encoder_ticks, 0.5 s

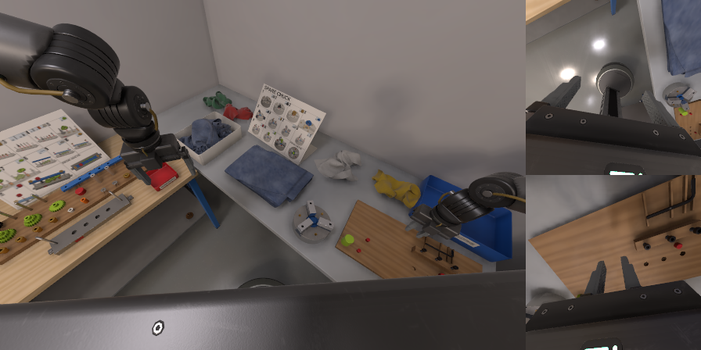R joints 84 84 -120 103 -55 -8 -27, 315 -580 114, 0 0 -100, -72 -69 0, 28. L joints 129 32 -127 128 -59 17 -167, 431 238 369, 0 0 -100, 22 -97 0, 110. Torso joints 924. Base. Camera 124 -4 762, 60 -3 -80, -6 -100 0
2999,3002,684,3220,1425,1954,1737,28,3512,2411,608,3499,1371,2246,145,110,924,0,0,2048

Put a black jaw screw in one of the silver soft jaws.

2957,3080,670,3177,1486,1983,1600,28,3511,2411,608,3499,1371,2246,144,110,924,0,0,2048
